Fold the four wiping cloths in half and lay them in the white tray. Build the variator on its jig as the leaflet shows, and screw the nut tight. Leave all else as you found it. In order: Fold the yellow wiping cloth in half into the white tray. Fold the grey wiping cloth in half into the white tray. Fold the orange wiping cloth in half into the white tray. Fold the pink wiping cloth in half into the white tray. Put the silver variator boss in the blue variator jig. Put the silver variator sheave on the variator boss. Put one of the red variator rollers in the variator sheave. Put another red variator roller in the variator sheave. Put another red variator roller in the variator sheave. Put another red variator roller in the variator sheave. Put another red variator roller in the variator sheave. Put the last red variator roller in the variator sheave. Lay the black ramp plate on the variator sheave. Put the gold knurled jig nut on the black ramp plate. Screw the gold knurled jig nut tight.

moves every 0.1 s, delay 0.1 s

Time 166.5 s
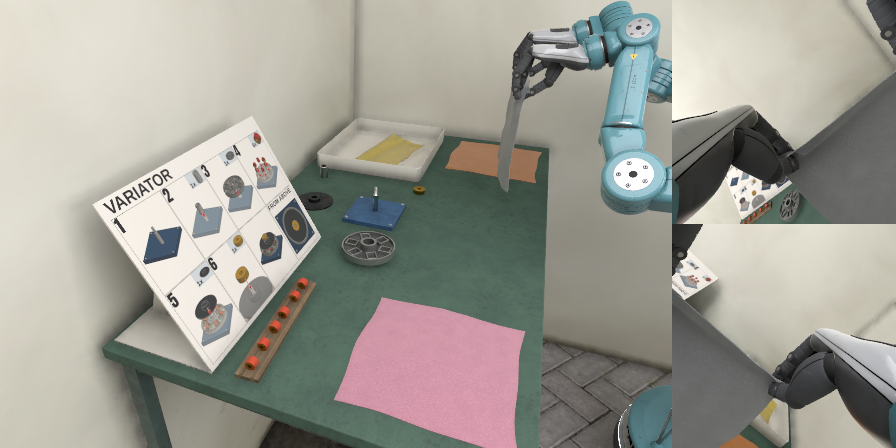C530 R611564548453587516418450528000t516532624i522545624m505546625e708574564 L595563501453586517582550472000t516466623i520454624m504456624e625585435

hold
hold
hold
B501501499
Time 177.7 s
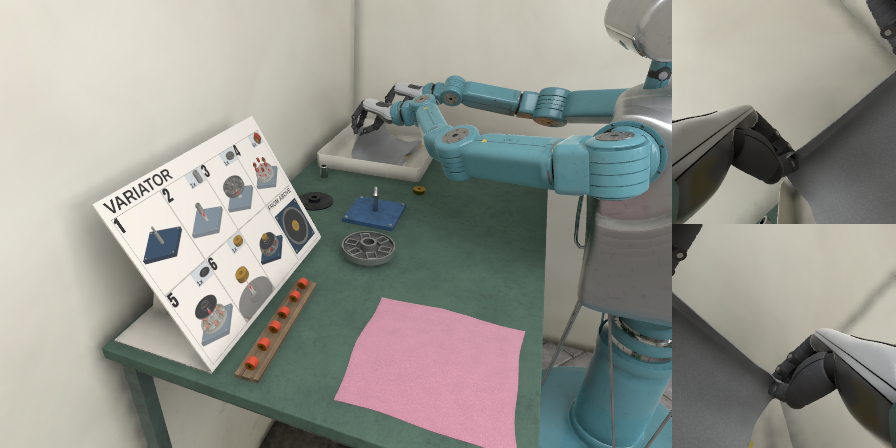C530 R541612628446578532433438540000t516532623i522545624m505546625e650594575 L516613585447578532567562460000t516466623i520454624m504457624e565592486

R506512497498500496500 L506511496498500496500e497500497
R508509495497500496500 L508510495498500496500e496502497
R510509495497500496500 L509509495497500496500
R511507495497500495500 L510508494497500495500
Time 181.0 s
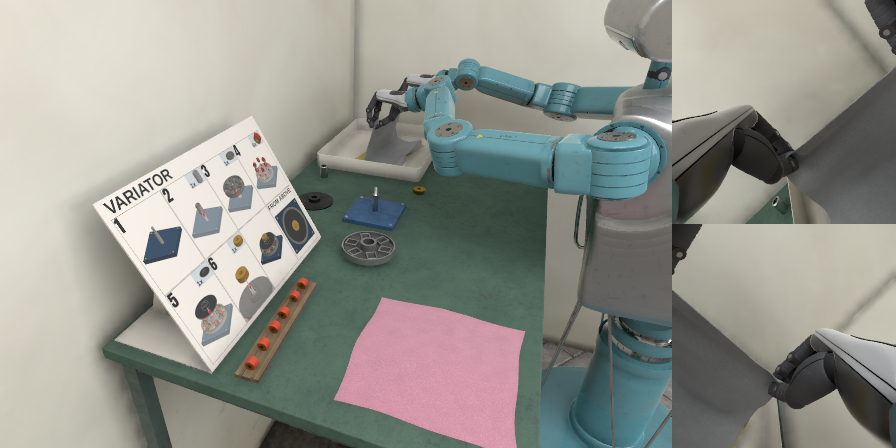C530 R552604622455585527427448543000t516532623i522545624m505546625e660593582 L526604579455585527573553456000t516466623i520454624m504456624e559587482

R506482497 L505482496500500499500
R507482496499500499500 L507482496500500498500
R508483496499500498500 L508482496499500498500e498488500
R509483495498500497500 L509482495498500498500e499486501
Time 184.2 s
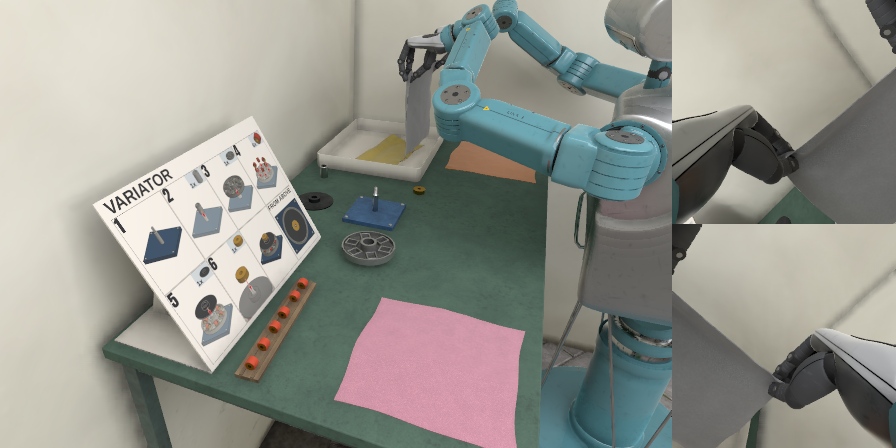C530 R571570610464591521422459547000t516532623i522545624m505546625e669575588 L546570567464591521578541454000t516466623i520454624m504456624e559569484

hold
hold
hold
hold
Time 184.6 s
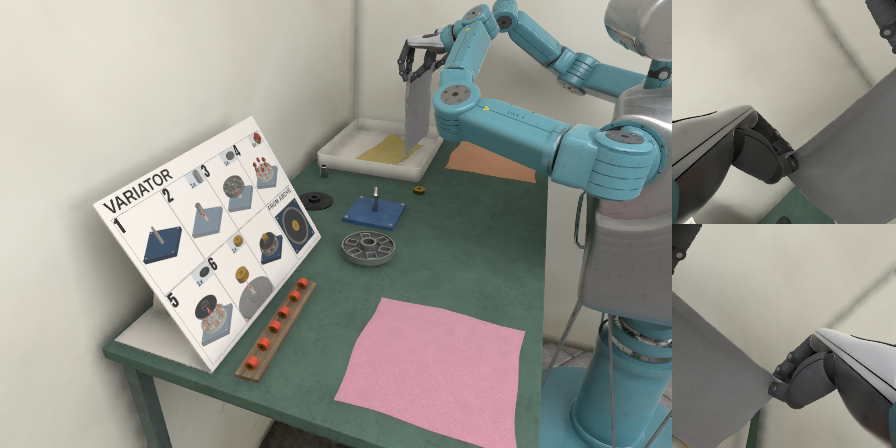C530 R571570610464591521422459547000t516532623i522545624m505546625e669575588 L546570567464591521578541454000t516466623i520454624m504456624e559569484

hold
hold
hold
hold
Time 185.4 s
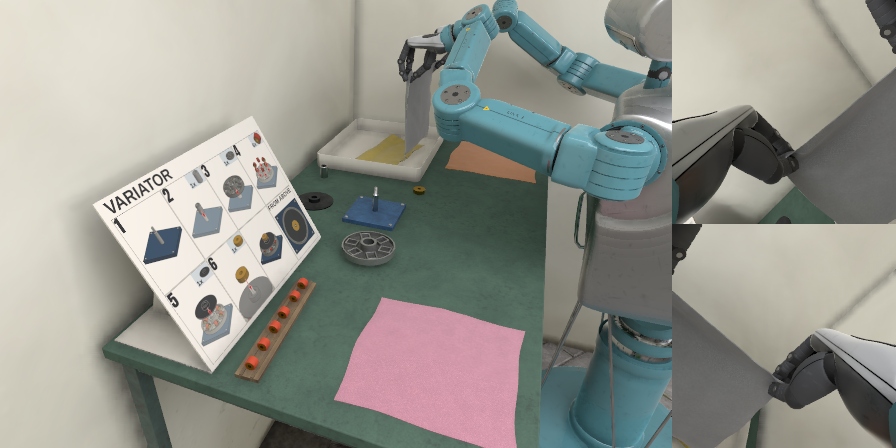C530 R571570610464591521422459547000t516532623i522545624m505546625e669575588 L546570567464591521578541454000t516466623i520454624m504456624e559569484

R500509502 L500509501
R500511502 L500511501
R500513502 L499513502
R499513502 L498513503
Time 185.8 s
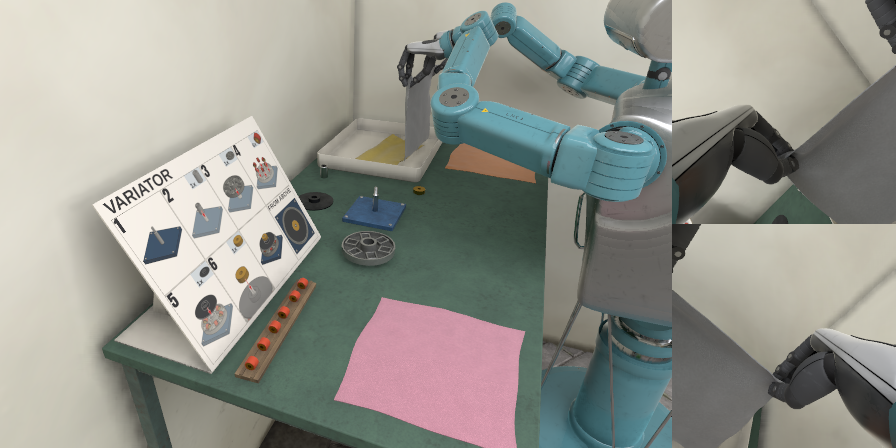C530 R571574611464591521422459547000t516532623i522545624m505546625e670577589 L546574568464591521578541454000t516466623i520454624m504456624e559570483

R497512504 L497512503501501500500
R495510505 L495510504
R492508505500500501500 L491509505501500501500
R489507506 L488508506
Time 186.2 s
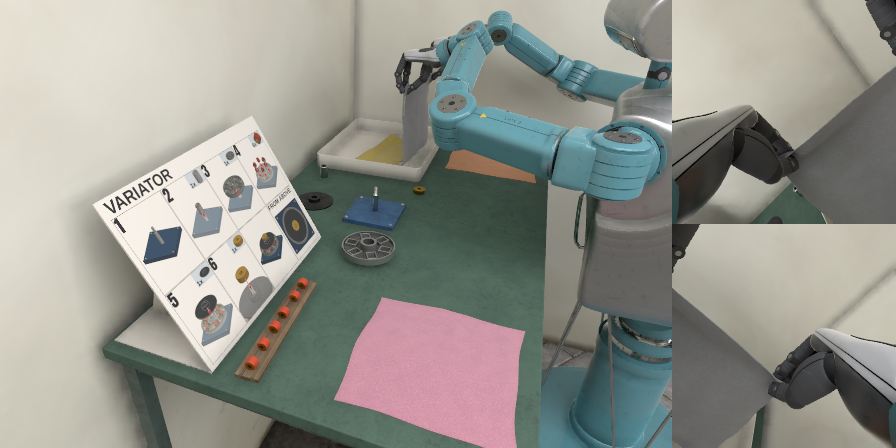C530 R570579612464591521422458547000t516532623i522545624m505546625e670580589 L544579569464591522578542453000t516466623i520454624m504456624e558573483

R487507507501500501500 L487507507500500501500
R487507507501500502500 L487506507501500501500
R488507507501500502500 L488506507501500502500
R488506507501500502500 L488506506501500502500
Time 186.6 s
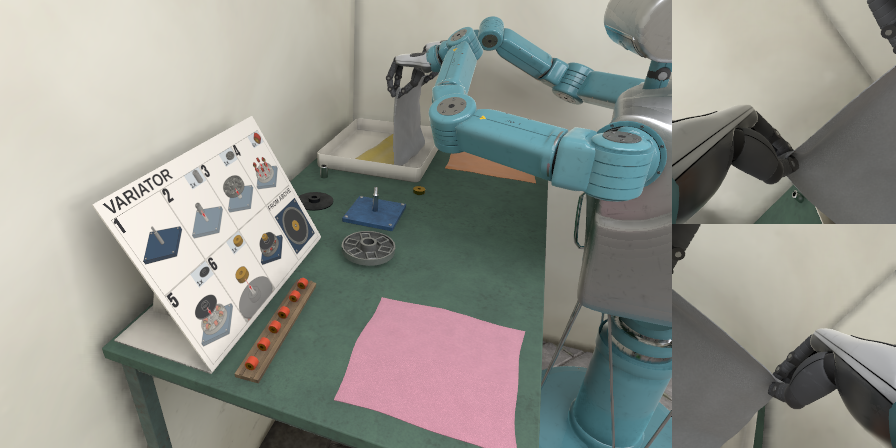C530 R564582615462590522423456546000t516532623i522545624m505546625e667581587 L539582572463590523577544454000t516466623i520454624m504456624e559575483

R488506507501500502500 L489506506501500502500
R488506506501500502500 L489506506501500502500
R489507506502500502500e495500498 L489507507502500502500
R490507507502500503500 L489508506502500503500
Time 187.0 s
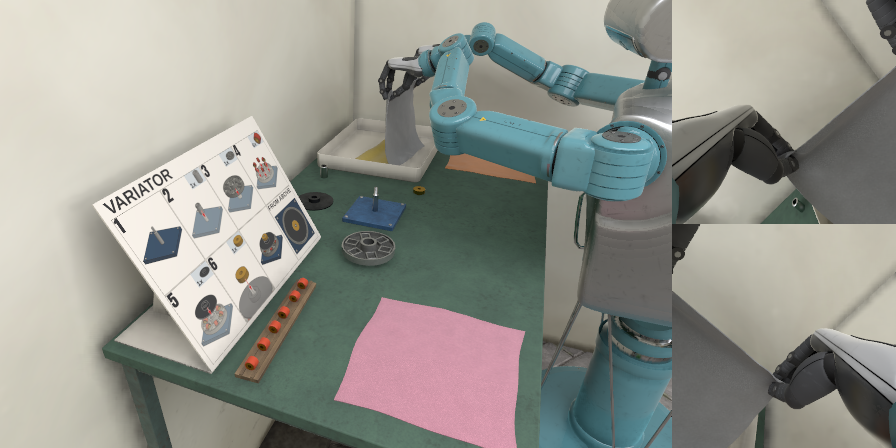C530 R559585618460589523424454546000t516532623i522545624m505546625e663582586 L534584575460589524576546455000t516466623i520454624m504456624e559576484

R490507507501500503500 L489508506501500503500
R490509505501500503500 L490508506502500503500
R490510505502500503500 L490509506502500502500
R490510506502500503500 L490510505502500503500
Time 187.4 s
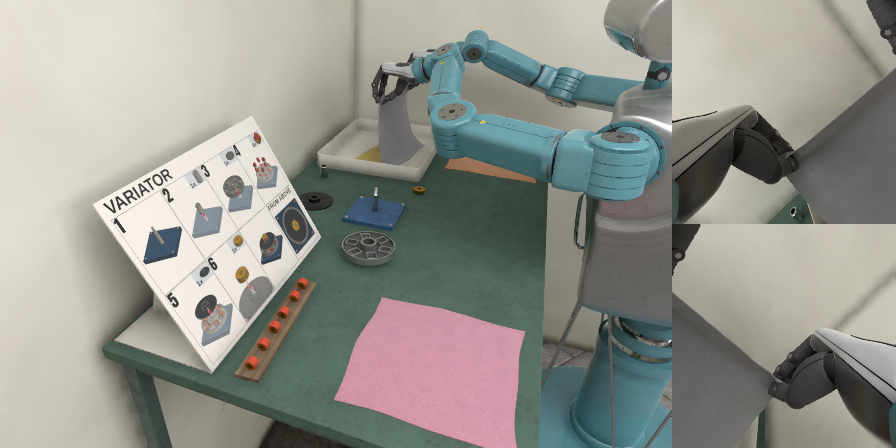C530 R555588621457586525426450545000t516532623i522545624m505546625e661583585 L529588578457586526574551456000t516466623i520454624m504457624e559578484

R491511505502500503500 L491511505501500503500e500503499
R492511505502500503500 L491511505501500503500e501503499
R492511505 L491510505502500503500e501505500
R491511505501500502500 L492512504502500503500e501507500
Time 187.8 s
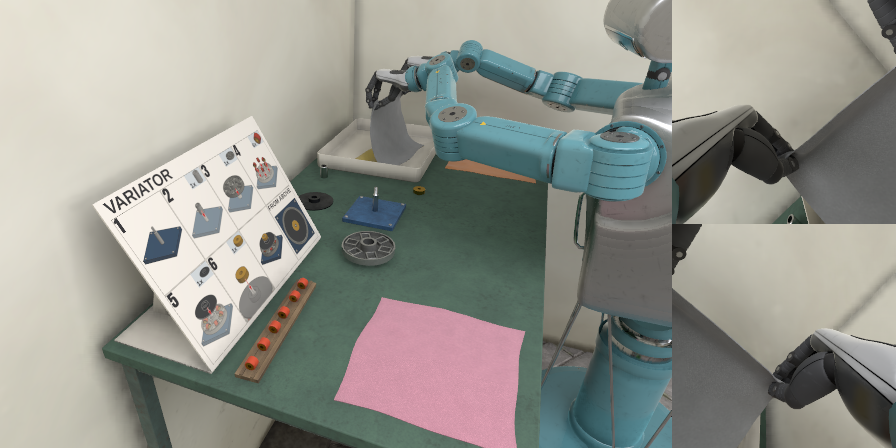C530 R551592624453584527428446543000t516532623i522545624m505546625e659586583 L525592581453584528572554457000t516466623i520454624m504457624e560580484

R491513505502500503500 L492512504502500502500
R493512505502500503500 L493512504502501502500
R493512504502500503500 L493513504501500503500
R493512504502500503500 L492513504501500503500
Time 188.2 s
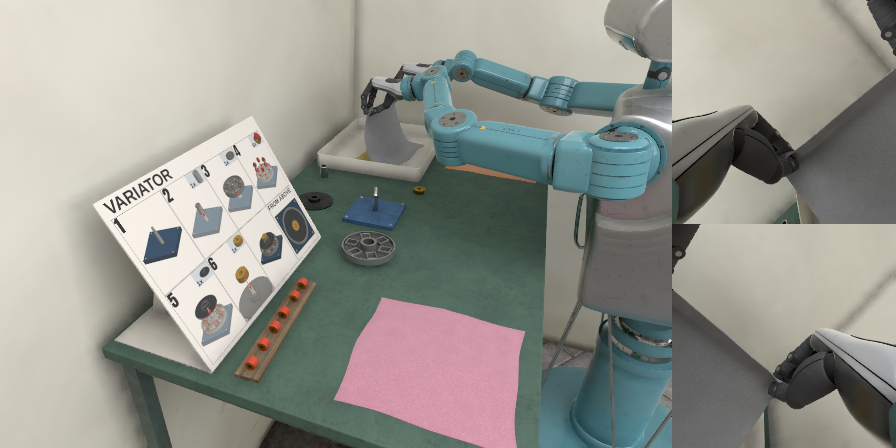C530 R547597626450582529430442542000t516532623i522545624m505546625e656588581 L522597583450581530570558458000t516466623i520454624m504457624e560583484

R494513504501500503500 L493513504502500503500
R494513504501500502500 L494513504
R494513503501500502500 L494513503501500502500
R494514503 L494513503
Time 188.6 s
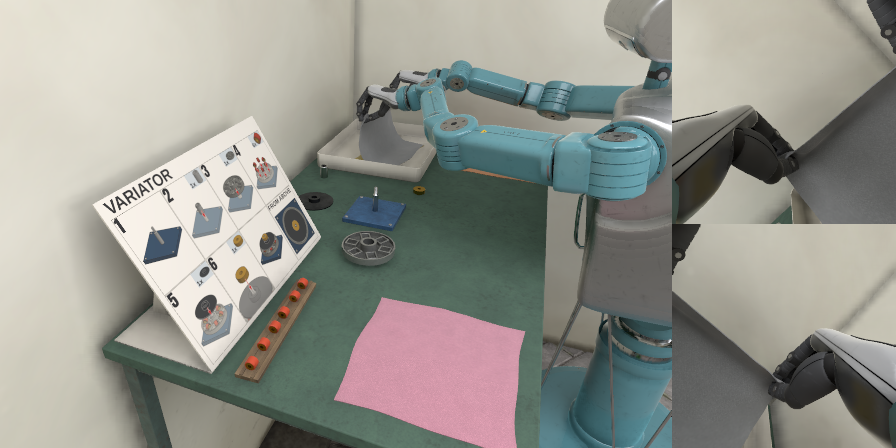C530 R544603627447579531432439540000t516532623i522545624m505546625e654591579 L519603584448579532568561460000t516466623i520454624m504457624e562586485

R494514503 L494514503
R494514504501500501500 L494514503e504501503
R496514503 L496514503e503499502
R498514501 L498513501e502500501
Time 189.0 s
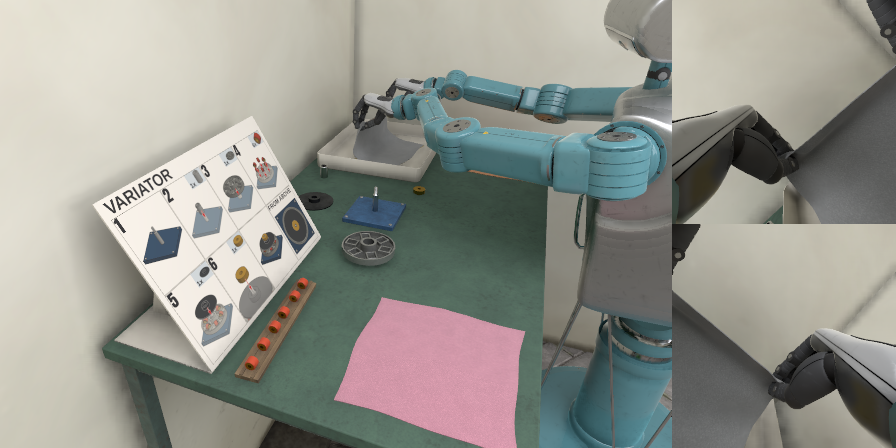C530 R542609629446578531433437540000t516532623i522545624m505546625e651592577 L516609586447578532567562460000t516466623i520454624m504457624e564587487

R501514500499500498500 L501514499500500499500e500501499
R504513498498500497500 L504514498499500498500e499502498
R506512496498500497500 L506512496498500497500
R508511496498500496500 L508511495497500496500
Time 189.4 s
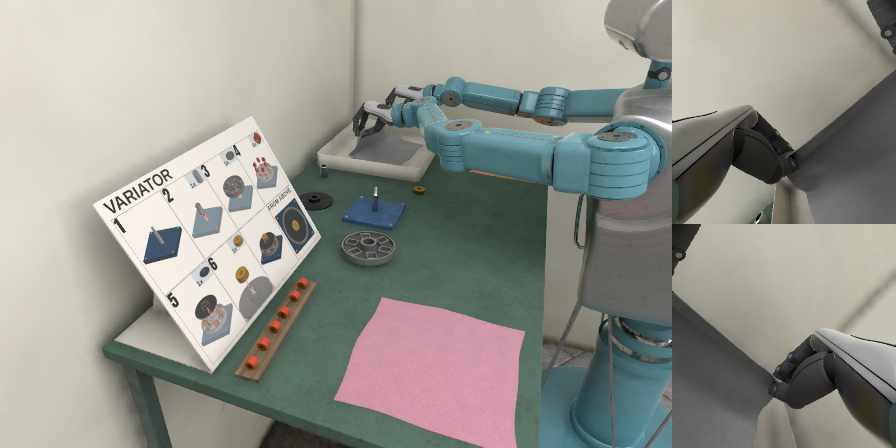C530 R542615628448580530431440541000t516532623i522545624m505546625e650594576 L517615585448580531568561459000t516466623i520454624m504457624e564588487

R510508495498500496500 L509508495497500495500
R511507494498500495500 L510507494498500495500
R511508494497500495500 L511507494498500496500
R510507493497500495500 L510508493497500496500
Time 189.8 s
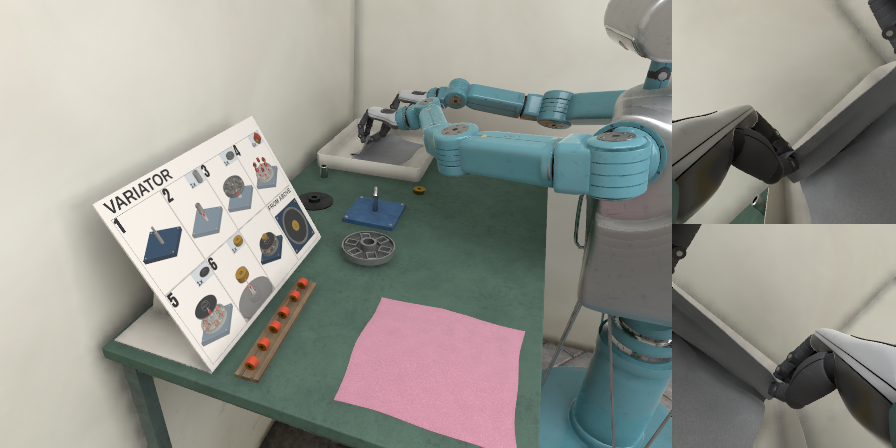C530 R547619626453584528428446543000t516532623i522545624m505546625e654597578 L521618583453584528572555457000t516466623i520454624m504457624e562589485

R511508494497500495500 L510508494497500495500
R510509494497500495500 L510508495497500495500
R509510495497500496500 L509509495497500495500
R508509496498500497500 L509510495498500496500
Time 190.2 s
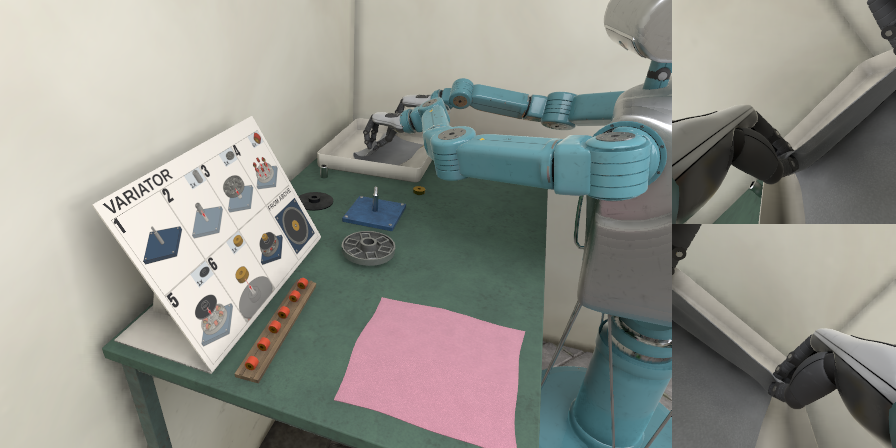C530 R551622623459588524424453545000t516532623i522545624m505546625e658598580 L526622580459588525575548455000t516466623i520454624m504457624e561591483

R507509496499500497500 L507510495498500497500
R506509497499500498500 L506509497
R505508498 L504507498499500499500
R503505498499500499500 L503506499
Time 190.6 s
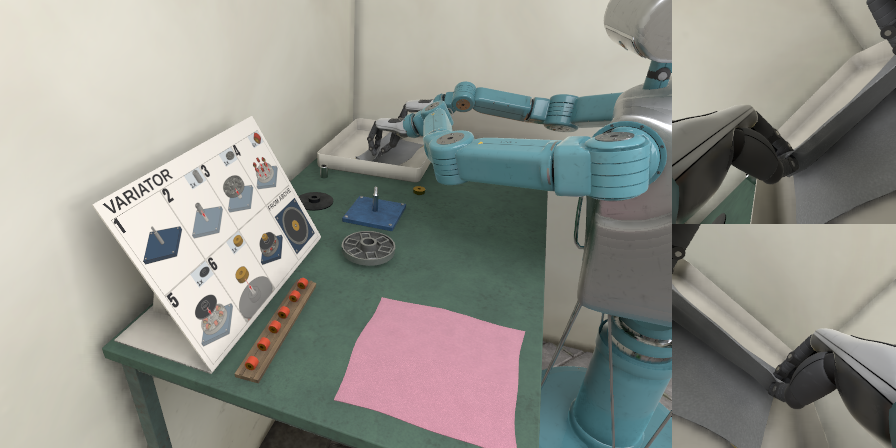C530 R554626621462590522423456546000t516532623i522545624m505546625e661600580 L529626578462590523577544454000t516466623i520454624m504457624e561593482

R501502499 L501503499
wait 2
R500500500
hold
R502501499 L502501499
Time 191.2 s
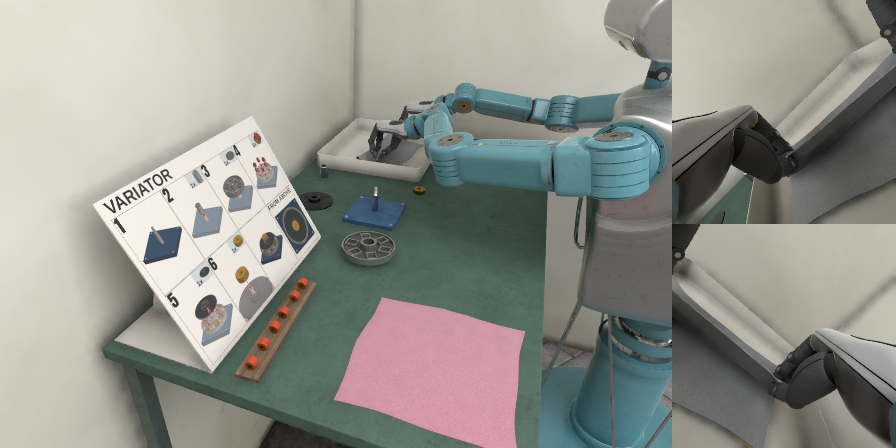C530 R555627621463590522423457546000t516532623i522545624m505546625e661601580 L529627578463590522577543454000t516466623i520454624m504457624e561593482

R505503498 L504502498
R508504496 L506504497
R510505494501500500500 L507505496
R510505494e514504504 L508506495e497501496
